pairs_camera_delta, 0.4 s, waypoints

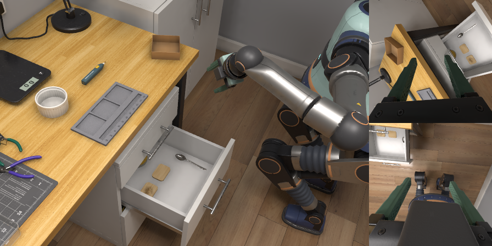R 221 -445 1256, -7 67 74, 45 -64 62, 80. L 89 -130 1200, -30 11 95, 32 95 -1, 57. Camera 1309, 7 -67 -74

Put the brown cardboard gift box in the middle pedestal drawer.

R: position x=+0 y=+0 z=+0 | L: position x=-20 y=-25 z=+27 rotation rx=+0.4 ry=-0.1 rz=-12.3
